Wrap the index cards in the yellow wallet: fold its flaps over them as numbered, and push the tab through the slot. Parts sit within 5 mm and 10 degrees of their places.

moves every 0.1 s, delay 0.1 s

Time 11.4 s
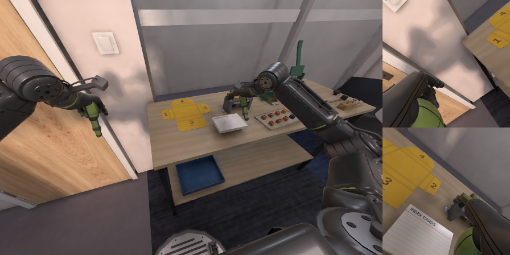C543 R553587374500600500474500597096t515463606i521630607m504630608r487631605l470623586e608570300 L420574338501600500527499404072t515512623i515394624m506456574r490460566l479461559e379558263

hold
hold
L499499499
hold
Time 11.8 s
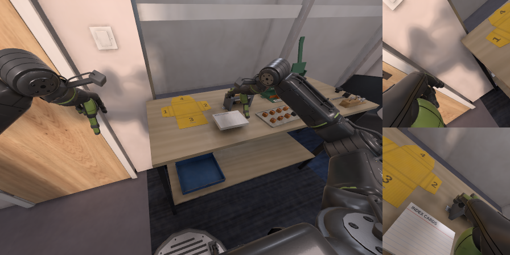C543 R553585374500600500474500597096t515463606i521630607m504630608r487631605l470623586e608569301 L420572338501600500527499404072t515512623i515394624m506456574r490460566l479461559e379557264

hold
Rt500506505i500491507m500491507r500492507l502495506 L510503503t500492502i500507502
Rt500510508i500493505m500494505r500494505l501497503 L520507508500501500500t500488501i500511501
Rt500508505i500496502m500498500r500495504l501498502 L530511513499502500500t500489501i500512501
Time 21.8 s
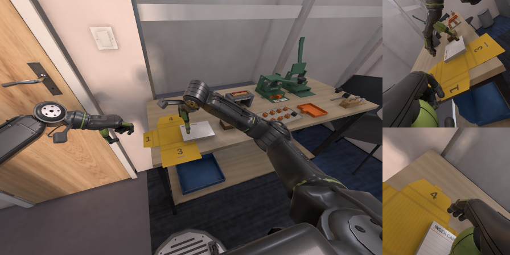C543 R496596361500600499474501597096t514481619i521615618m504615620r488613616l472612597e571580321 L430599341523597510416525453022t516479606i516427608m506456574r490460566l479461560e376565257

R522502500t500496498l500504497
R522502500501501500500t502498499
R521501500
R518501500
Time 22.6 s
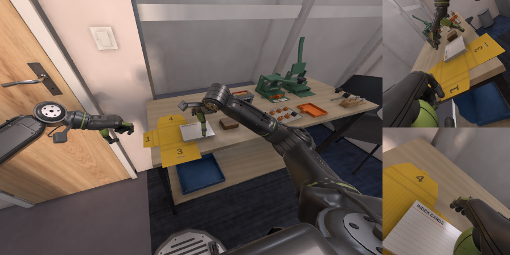C543 R510598361500600500475500597096t515474615i521619616m504620617r487620613l472617593e583582315 L430599341523597510416525453022t516479606i516427608m506456574r490460566l479461560e376565257

R501516500
R500515499
R500513499
R500510499
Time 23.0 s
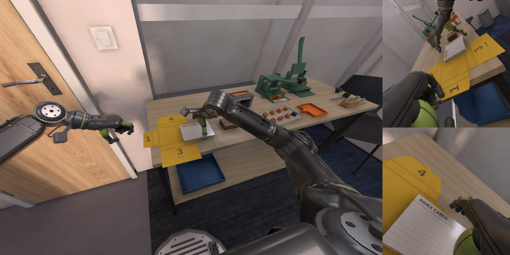C543 R511605361500600500475500597096t515474615i521619616m504620617r487620613l472617593e585585313 L430599341523597510416525453022t516479606i516427608m506456574r490460566l479461560e376565257

R500506499
hold
hold
R501499499
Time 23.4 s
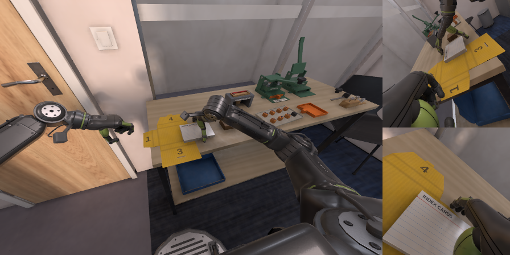C543 R511608361500600500475500597096t515474615i521619616m504620617r487620613l472617593e585585313 L430599341523597510416525453022t516479606i516427608m506456574r490460566l479461560e376565257

hold
hold
R501499500
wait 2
R501501501500501500500t500501501i500498502m500498502r500497502l500498502
R500503503t500510506i500488507m500488507r500488508l500489508
Rt500512507i500487508m500488508r500488508l500489509
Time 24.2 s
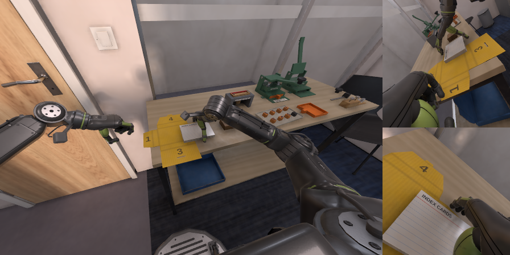C543 R511609362500600500476500597096t515477617i521615619m504617619r488616616l472613596e585586313 L430599341523597510416525453022t516479606i516427608m506456574r490460566l479461560e376565257

Ri500487507m500487506r500487505l500490507
Ri500487503m500487503r500486502l500491506
Rt501505502i500497501m500497500r500495500l500496502
Rt501516505i500498501m500497500r500499500
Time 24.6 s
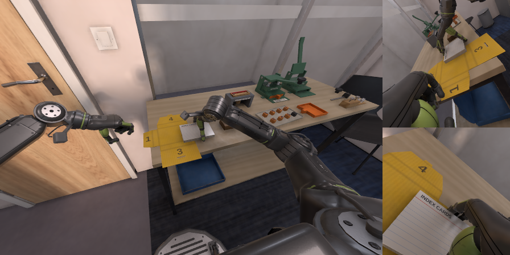C543 R511608362500600501476499597096t515482621i521604624m504608624r488602622l472602604e585586313 L430599341523597510416525453022t516479606i516427608m506456574r490460566l479461560e376565257

R501501498499500500500t500527506i500495502m501497500r500501500
R500500499t500533506i499487503m501493501r500497501l500501500
R500498500t500530505i499484504r500494501
R496490499t499526504i499482505m500492502r501492502
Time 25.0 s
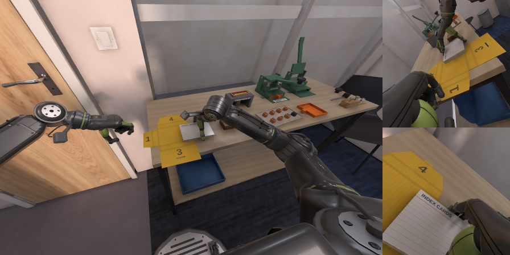C543 R511608362500600500476500597096t515489623i521609623m504609624r487606621l472602603e584586313 L430599341523597510416525453022t516479606i516427608m506456574r490460566l479461560e376565257

R490483497t499524504i500481505r501491502
R478485496t499525504i500482505m500496501r501491502e481492512
R467493496500499500500e472496513
R461497496500498500500
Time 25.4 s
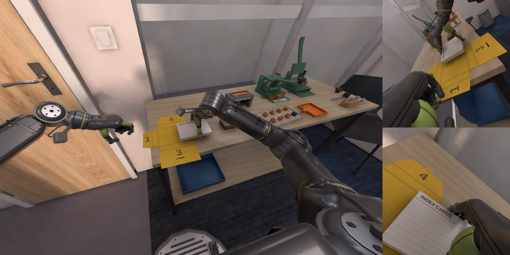C543 R504604361500600500476500597096t515488623i521607624m504606625r487605621l472602604e576583318 L430599341523597510415525453022t516479606i516427608m506456574r490460566l479461560e376565257

R461498496500498501500
R466498496
R472498497501499500500
R485498498
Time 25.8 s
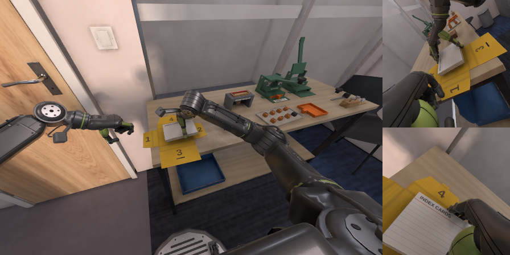C543 R488604360500600500474500596096t515488623i521607624m504606625r487605621l472602604e563584321 L430599341523597510416525453022t516479606i516427608m506456574r490460566l479461560e376565257

R496498499
R501498499t498526504
hold
hold
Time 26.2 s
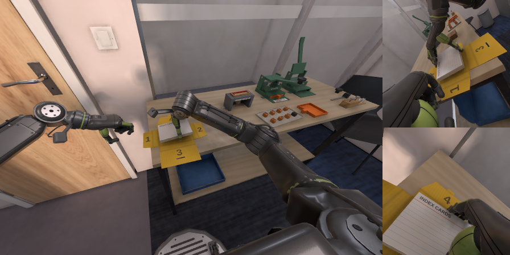C543 R485604360500600500473500596096t515488623i522607624m504606625r487605621l472602604e561584321 L430599341523597510416525453022t516479606i516427608m506456574r490460566l479461560e376565257

Lt513493503i500493503m500500505r500501501
Lt537475501i501472509m499490532r500502515l500501506
Lt548456490i505447501m497447551r496477547l497494527
Lt537442475i507445490m498402529r493425548l487459543
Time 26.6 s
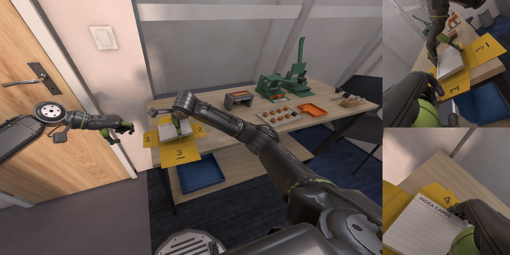C543 R485604360500600500473500596096t514488623i522607624m504606625r487605621l472602604e561584321 L430599341523597510416525453019t542466610i516409616m505454595r490462576l479461564e376565257

Lt508441466i509460481m500403494r492396512l479424523
Lt489458474i506484489l484426497
Lt487478486i504494494m501489492r500472487l494462488
Lt493495499i502502503m500509507r501498498l499489492
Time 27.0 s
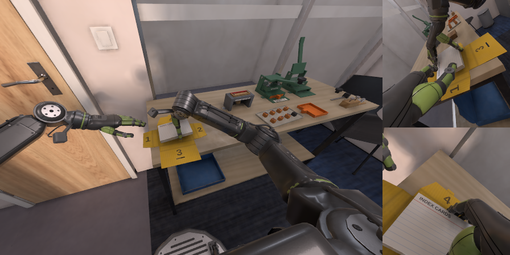C543 R485604360500600500473500596096t514488623i522607624m504606625r487605621l472602604e561584321 L430599341523597510416525453031t562400576i526360600m505350605r482360602l459386593e376565257

Rt499525504i499483504r501491502 Lt496507510i502513511m500550521r502523514l500506505
Lt490515516i502520516m500594497r505574510l508542514
Lt481520516i502522515m501592456r507597472l517575493
Lt478516510m502556442r505572441l518568461
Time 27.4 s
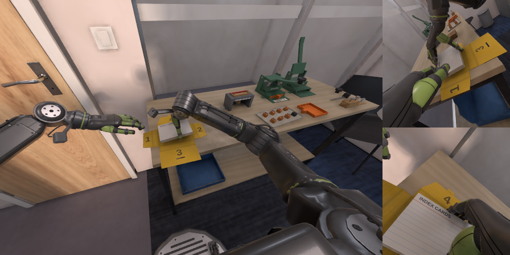C543 R485604360500600500473500596096t514487623i521606624m504606625r487604621l472602604e561584321 L430599341523597510416525453000t551408588i528375613m504428620r486413620l462410604e376565257

Li501508504m501515461l517533451
Lt493505502i500507504m500501488
Lt499502500m500500494l499500489
R501499499 L500500499t500502500i499504502m500499495r500499498l500500498
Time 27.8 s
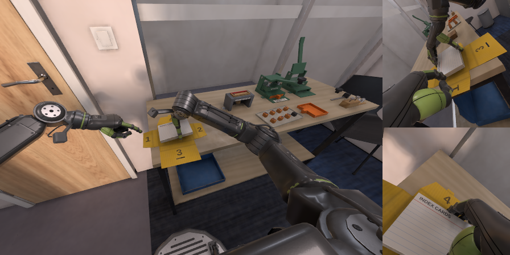C543 R485604360500600500473500596096t514487623i521606624m504605625r487604621l472602604e561584321 L430599341523597510416525453000t533421595i529387620m506461569r490463560l478463556e376565257

R500502497 L496506500502502497500l501500499
R500506494500502501500 L492513500505503493500t500501500
R499507495 L488521500507504490500
R500506497 L486525501508505487500
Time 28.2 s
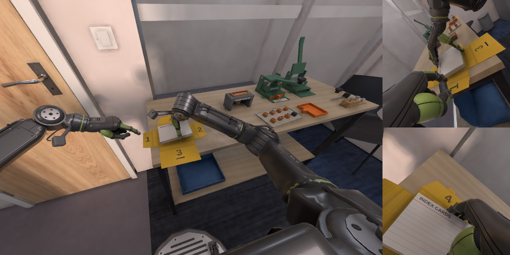C543 R485606359500600500475500597096t514487623i521606624m504605625r487604621l472602604e561585320 L428603342530594514416533457000t533422594i529390621m506460564r490462558l478463555e376571254

R501505499t500525505m500498500r501491502 L492529501508503486500
R501505500 L500530500507500487500
R501505499 L504526500506498489500
R501506499499500499500 L504519500504498492500
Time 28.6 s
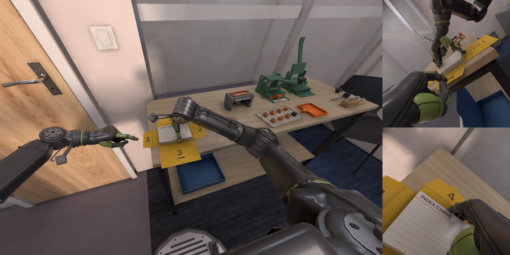C543 R484608359499600501475499597096t514486622i521606624m504605624r488604622l472602604e562587320 L426616342548584523424554464000t533422594i529390621m506460564r490462558l478463555e379584252

L502510500502499496500
Le500500500
L501499500
hold
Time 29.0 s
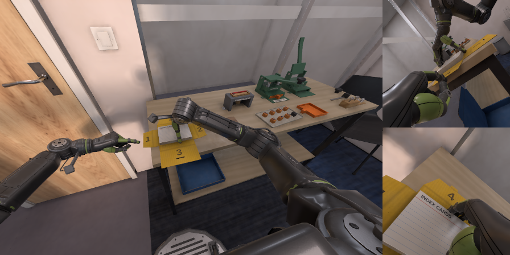C543 R484608359499600502475498597096t514486622i521606624m504605624r488604622l472602604e562587321 L426620343553581526427559464000t533422594i529390621m506460564r490462558l478463555e380586252

hold
hold
L501498500
L502497500
hold
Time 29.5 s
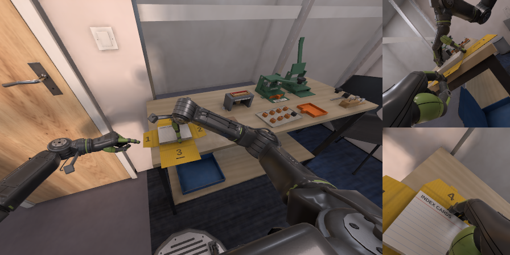C543 R484608359499600502475498597096t514486622i521606624m504605624r488604622l472602604e562587321 L426619343552581526427559464000t533422594i529390621m506460564r490462558l478463555e380586252

hold
hold
Rt500525505i500485504r501492502 L506506501501500498500
L512511503502500496500
L516511504
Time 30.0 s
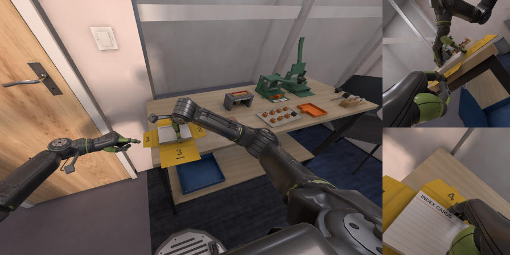C543 R484608359499600502475498597096t514486622i521606624m504605624r488604622l472602604e562587321 L428621343554580527428560465000t533422594i529390621m506460564r490462558l478463555e381589252

L515506504
L510499503
L505492501
L503488500
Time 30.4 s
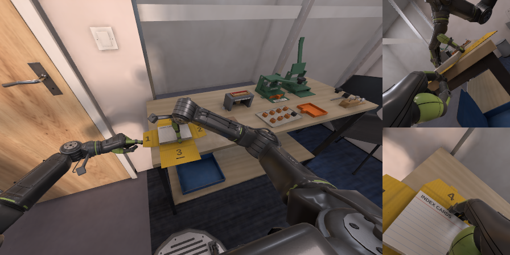C543 R484608359499600502475498597096t514487623i521606624m504605624r488604622l472602604e562587320 L433623345555579527429562465000t533422594i529390622m506460564r490462558l478463555e382590253

L503488500
L504488501499500501500
L505487501499500502500
L507484500498500505500e494484502
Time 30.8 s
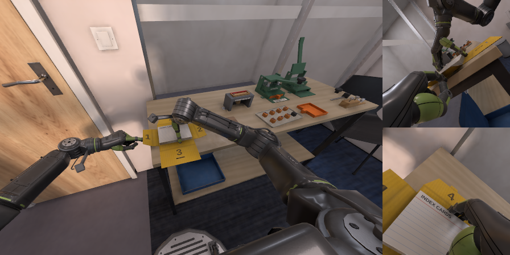C543 R484608359499600502475498597096t514487623i521606624m504605624r488604622l472602604e562587321 L434618345555579527429561465000t533422594i528391622m506460564r490462558l478463555e381588254

L508481499496499508500
L511477497494495510500i501499499
L514477493493492512500
L518478492494489511500
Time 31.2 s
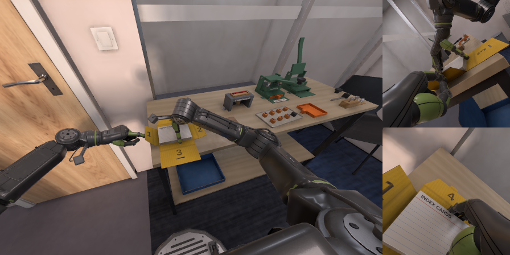C543 R484608359499600502475498597096t514487622i521606624m504605624r488604622l472602604e562587320 L438610344543587523424549457000t533422594i529391621m506460564r490462558l478463555e377576254

L520481492494488509500
L523485492493487509500i500499500
L526488494493487509500i500500501e501464513
L527491497494489507500e506469518
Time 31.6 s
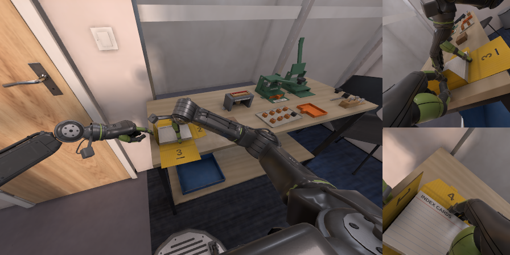C543 R484608359499600502475498597096t514487623i521606624m504605624r488604622l472602604e562587321 L447603341525595521427532440000t533422594i529390621m506460564r490462558l478463555e375562257

L524496499494492506500i500499500
L519501501494494506500
L514505502495496505500i501498499
L509509502497499503500i501498499
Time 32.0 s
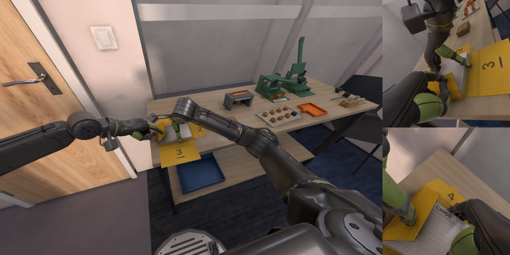C543 R484608359499600502475498597096t514487623i521606624m504605624r488604622l472602604e561586321 L456601340514598515432520430000t533422594i528390622m506460564r490462558l478463555e380555265

L504510501
L502512500
L501511500
hold
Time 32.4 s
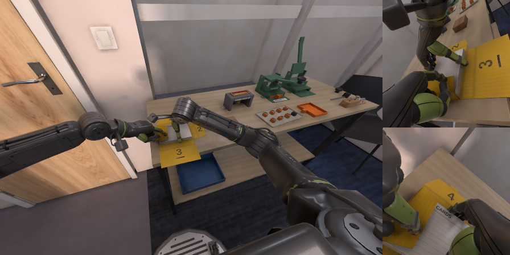C543 R484608359499600502475498597096t514487623i521606624m504605624r488604622l472602604e561586321 L457606341512598513432518429000t533422594i529389621m506460564r490462558l478463555e381557266

L500502499i500502500
hold
Li500503501
Rt500517504i500488503m500499500r500494501 Li500502501
R501503499t500506502i500496501r500498501
R501499499t500499499i500501499m500501500r500501500l500501500 Li500503501
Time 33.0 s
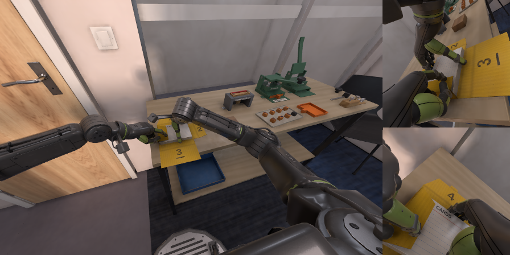C543 R484608359499600502475498597096t514486622i521606624m504605624r488604622l472602604e561586321 L457607341513598513432518429000t533422594i529387620m506460564r490462558l478463555e380557266

R501492499t500497498i500503498m500503500r500503499l500502499 Li499504502
R501484499t500496497i500505497m500505498r500505498l500505497 L500501499i499504502
R505477499502497501500t500489494i500513492m500514492r500510494l500515489e505486504 Li499504502
R510475499504493502500t501490495i500510494e515487502 Li499506502
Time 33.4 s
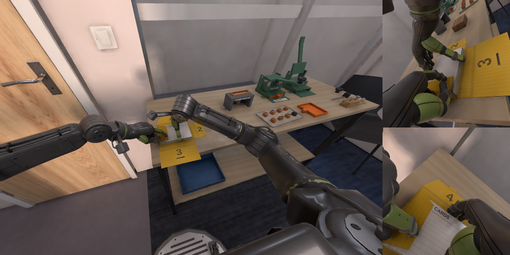C543 R485603359500600500474500597096t514482620i521610621m504610623r487609621l472605602e562583321 L458607340513598513432519429000t533422594i529388620m506460564r490462558l478463555e380557265

R517480500505489502500t502493496m500508495r500509494
R521486500507487503500r500506496 Li499506502
R519489499507488503500t499500499 Li499506503
R513492499505491502500t499500499 Li499506503
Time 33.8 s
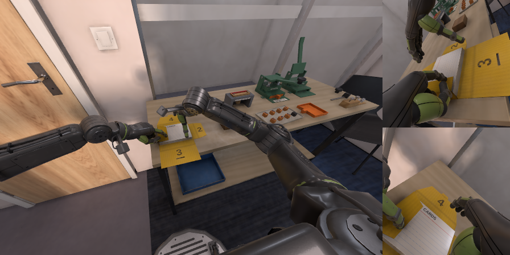C543 R492596359495599509459489591096t516474616i521619616m504620617r487619614l472617593e574582319 L458607340513598514432519429000t533422594i529389620m506460564r490462558l478463555e380558265

R507495500 Li499506503
R502499499501499500500 Li499506502
Li499505502
hold
